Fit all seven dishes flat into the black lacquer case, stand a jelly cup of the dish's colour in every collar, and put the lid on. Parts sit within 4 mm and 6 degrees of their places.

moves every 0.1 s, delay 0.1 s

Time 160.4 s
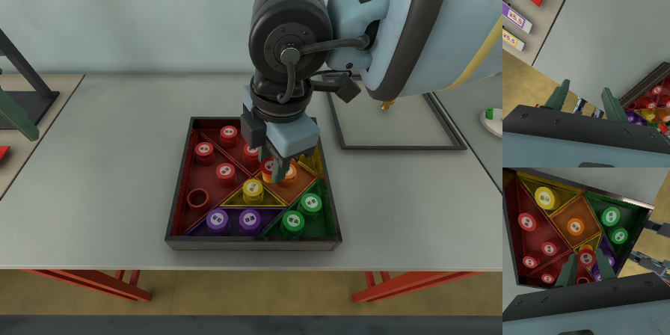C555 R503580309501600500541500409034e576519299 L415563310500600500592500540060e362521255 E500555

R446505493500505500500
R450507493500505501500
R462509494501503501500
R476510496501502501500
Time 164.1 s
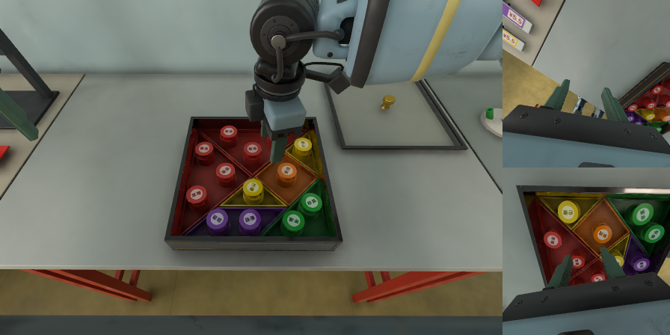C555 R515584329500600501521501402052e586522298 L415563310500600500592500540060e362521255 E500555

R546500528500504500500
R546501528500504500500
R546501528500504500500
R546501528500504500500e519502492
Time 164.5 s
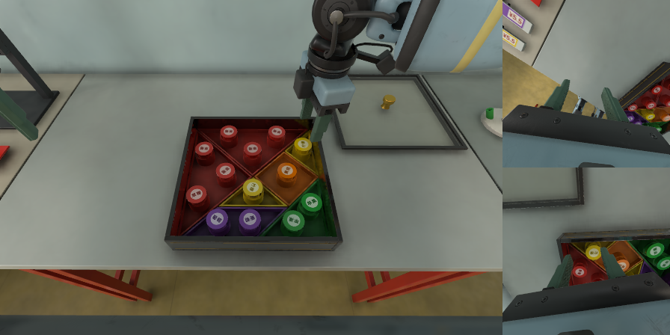C555 R535584341500600501515501401052e597525294 L415563310500600500592500540060e362521255 E500555

R546502529500505499500e515502493
R545502529500505499500e511504495
R545503528500504500500e509506497
R546503528500504500500e507505497
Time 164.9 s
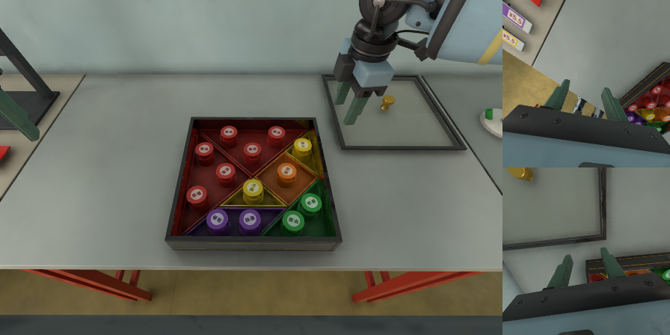C555 R555586353500600500509500400052e602527292 L415563310500600500592500540060e362521255 E500555

R546504528501504500500
R546504528501505500500
R544504527500504499500
R541505525500504499500
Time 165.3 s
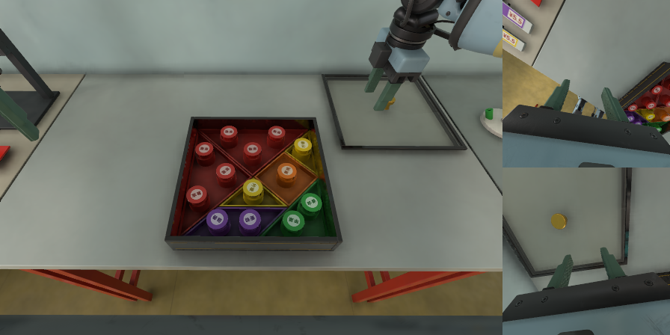C555 R575587365499600500502500400052e602530292 L415563310500600500592500540060e362521255 E500555

R534505521500503500500
R525506515500502500500
R514506509
R505506504501501499500
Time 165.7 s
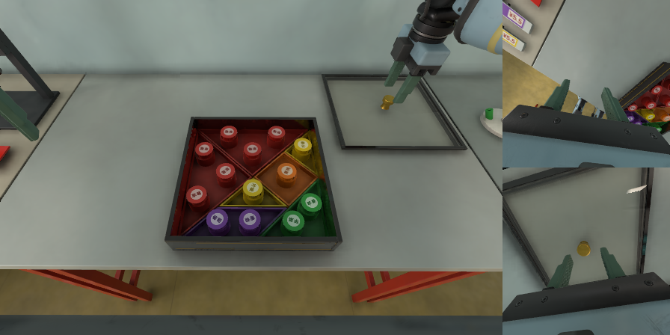C555 R587589372499600500499500400052e597533295 L415563310500600500592500540060e362521255 E500555

R500505502
R499503501
R500502500
hold
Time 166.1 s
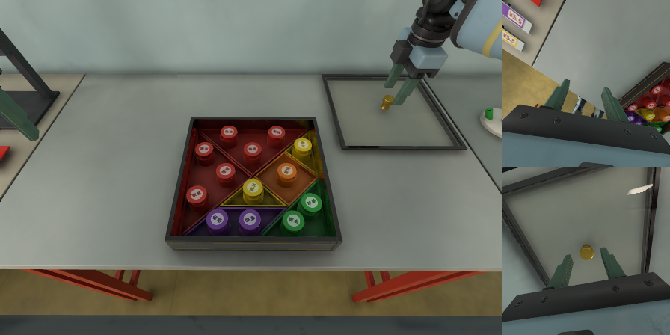C555 R587591372500600501498501400052e597534295 L415563310500600500592500540060e362521255 E500555

hold
hold
R498501500
R497504500
R498510500
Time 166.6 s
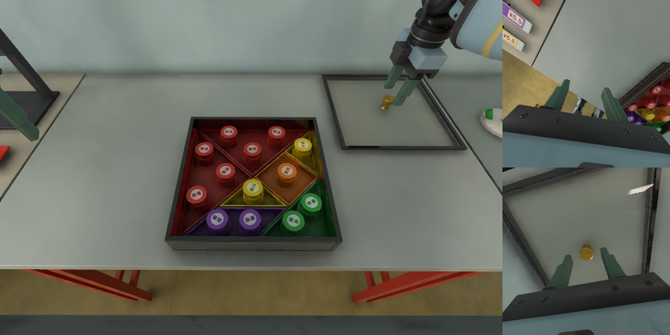C555 R586592372500600501498501400052e597534295 L415563310500600500592500540060e362521255 E500555

R500515500
R500513500
R500507500
R500502500
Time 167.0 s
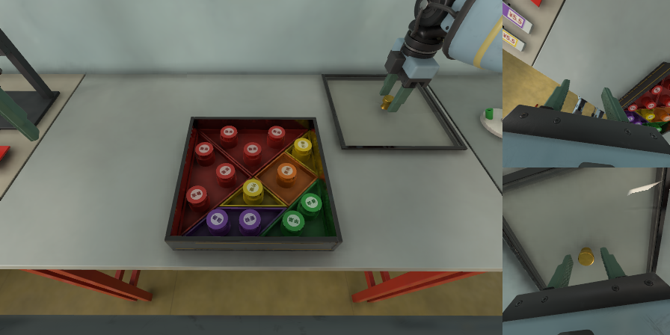C555 R586597372500600501498501400052e597537295 L415563310500600500592500540060e362521255 E500555

R500501500
R500500500500500500470
R500500500
hold
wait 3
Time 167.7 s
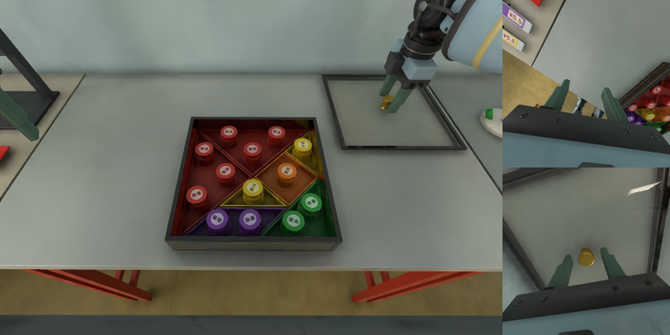C555 R586597372500600501498501400040e597537295 L415563310500600500592500540060e362521255 E500555

hold
hold
R500499500500500500490
R500492500500500500490
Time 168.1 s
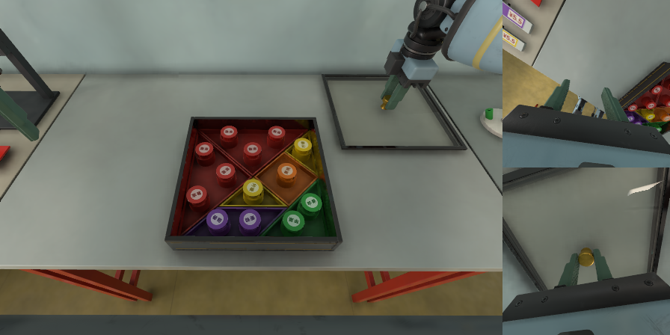C555 R586597372500600501498501400027e597537295 L415563310500600500592500540060e362521255 E500555

R499482500500500500490
R493471497
R486465492
R477469485
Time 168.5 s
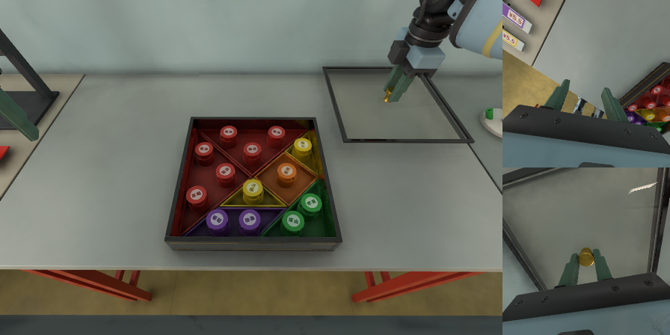C555 R583587370500600501498501400027e599531294 L415563310500600500592500540060e362521255 E500555

R471477480
R466485478e509486493 Le500500500
R465488478e505487495
R463491477e502490497
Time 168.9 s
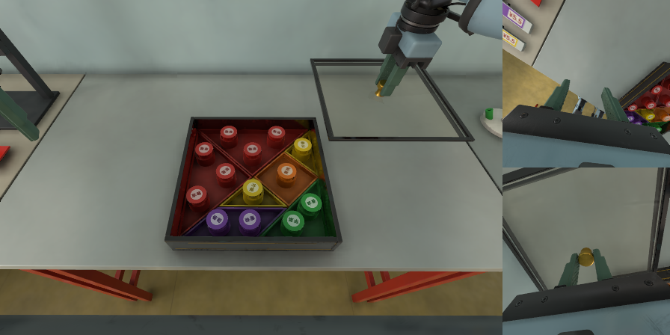C555 R569580362500600501498501400027e603525291 L415563310500600500592500540060e362521255 E500555

R464492476e501493498
R464493476e499493499
R464495476e497494500
R463496476e494495502
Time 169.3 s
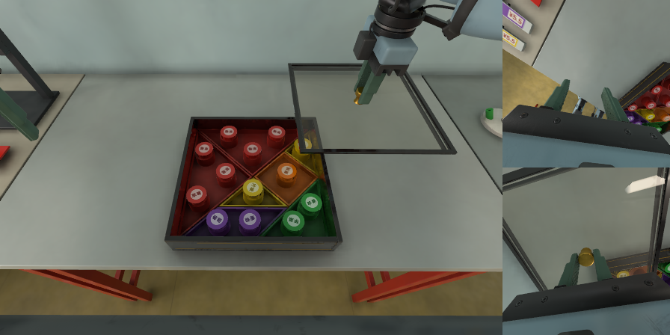C555 R554578351500600501498501400027e602522291 L415563310500600500592500540060e362521255 E500555

R463497477e492493502
R463497477
R463498476
R464499476
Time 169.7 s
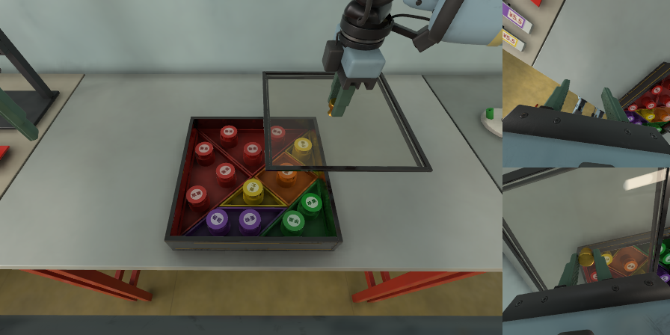C555 R538577341501600501498501400027e598520293 L415563310500600500592500540060e362521255 E500555

R464499476
R464499476
R464500477
R464501477
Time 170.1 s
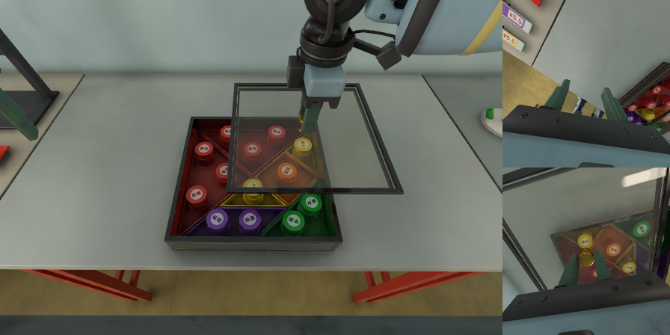C555 R524577332501600501498501400027e593519295 L415563310500600500592500540060e362521255 E500555

R463502476e477496506
R464503477e475496506
R467504478e476497505
R474504483e481500504
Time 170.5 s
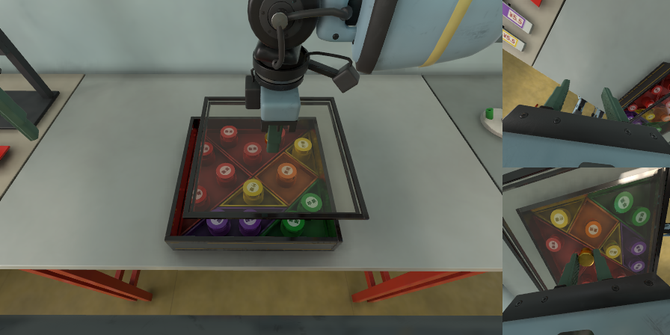C555 R507580322501600501498501400027e580518298 L415563310500600500592500540060e362521255 E500555

R483505488e486502503
R491505494e493500501
R497505498
R500502500
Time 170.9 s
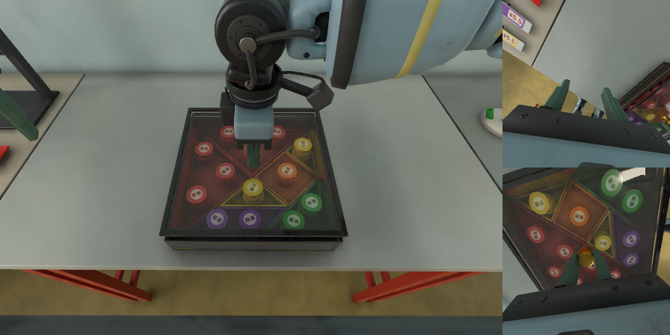C555 R502582318501600501498501400027e576518299 L415563310500600500592500540060e362521255 E500555

R501501500
hold
hold
R500499500
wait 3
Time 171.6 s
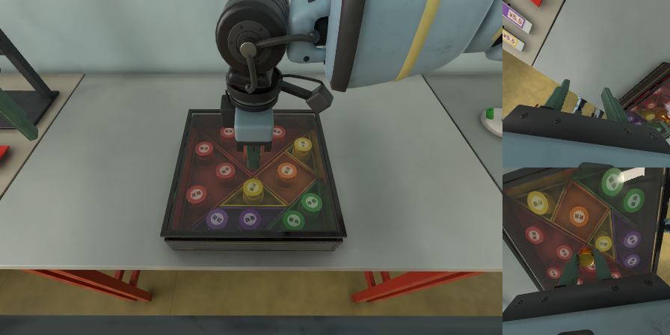C555 R502583318501600501498501400027e576518299 L415563310500600500592500540060e362521255 E500555

R500500499
R500503499
R500506500
R500506500
R500505500
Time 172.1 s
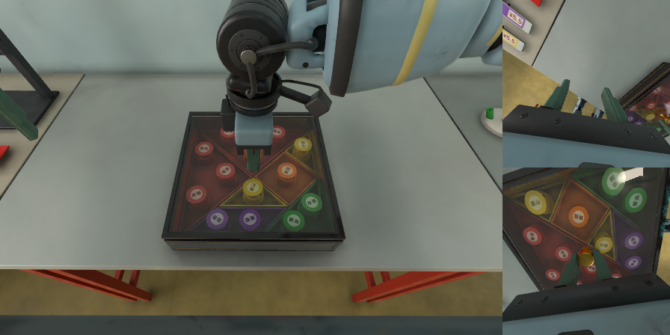C555 R502585318501600501498501400027e576520299 L415563310500600500592500540060e362521255 E500555

R500503500
hold
hold
R500501500500500500513
hold
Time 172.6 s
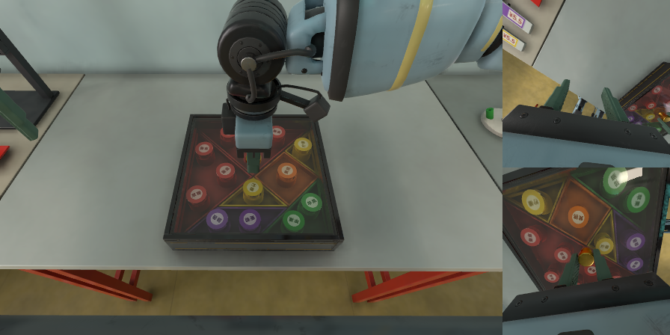C555 R502586318501600501498501400027e576520300 L415563310500600500592500540060e362521255 E500555

hold
hold
R500495500
R500486500
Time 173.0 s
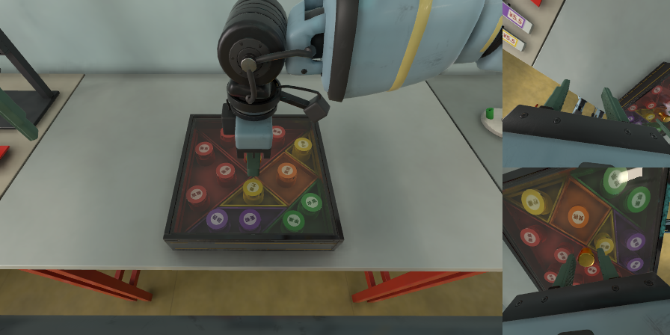C555 R502586318501600501498501400040e576520300 L415563310500600500592500540060e362521255 E500555

R507479500
R519476499
R532476499500500501540
R544478498
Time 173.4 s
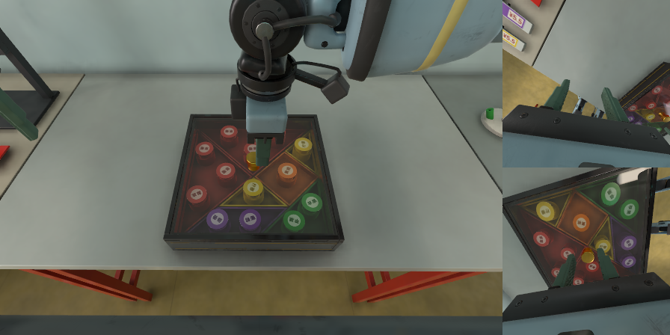C555 R509576318500600501498501400047e584516297 L415563310500600500592500540060e362521255 E500555

R551481498
R554482497e546492478
R554484497
R554484498
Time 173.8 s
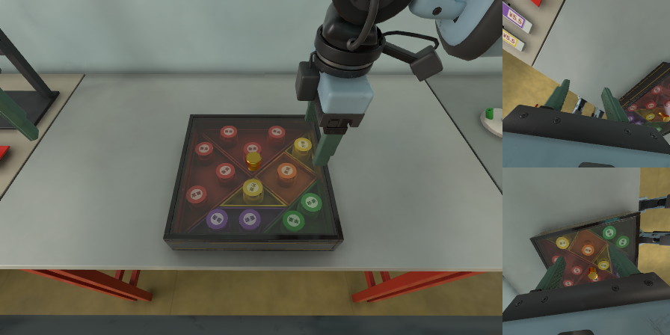C555 R532568317500600501498501400080e604513287 L415563310500600500592500540060e362521255 E500555

R553487498
R552488498
R545492498e530503474
R534496498
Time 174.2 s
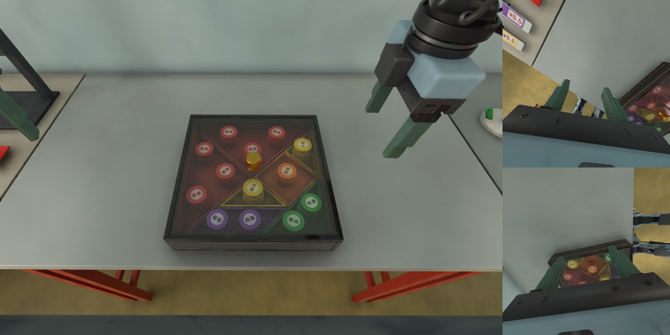C555 R554563315499600501498501400080e620515275 L415563310500600500592500540060e362521255 E500555

R520501499
R508504500
R502506500
R500504500
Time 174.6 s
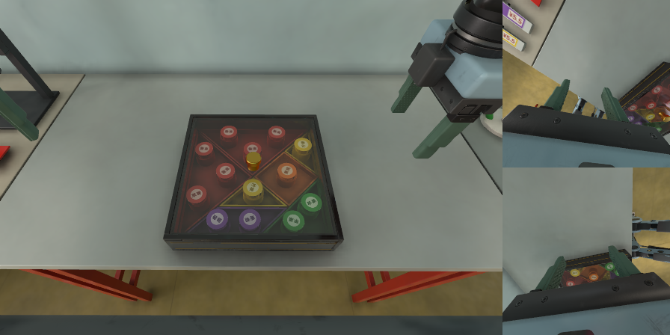C555 R559564315499600501498501400080e624516272 L415563310500600500592500540060e362521255 E500555

R500502500
hold
hold
hold
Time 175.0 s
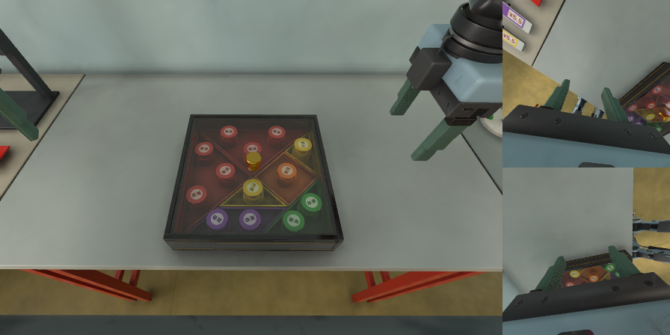C555 R559565315500600501498501400080e624517272 L415563310500600500592500540060e362521255 E500555

hold
hold
hold
hold
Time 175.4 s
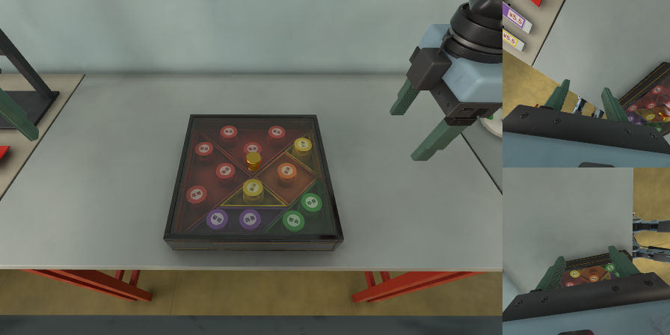C555 R559565315500600501498501400080e624517272 L415563310500600500592500540060e362521255 E500555

done
